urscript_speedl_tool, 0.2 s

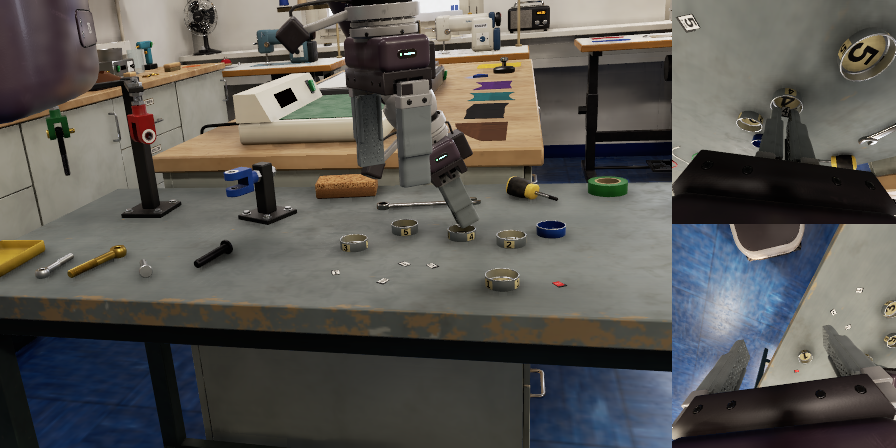R 43 153 660, 0 100 0, -35 0 94, 94. L 161 299 923, 40 91 5, -11 0 99, 10. Camera 333, -2 31 95, 100 8 0

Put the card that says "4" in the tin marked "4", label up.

speedl(in_tool([0.000, 0.000, 0.000, 0.00, 0.00, 0.00]), a=5) # right
rq_move(0) # right
speedl(in_tool([0.009, -0.001, 0.018, 0.00, 0.00, 0.00]), a=5) # left
rq_move(255) # left
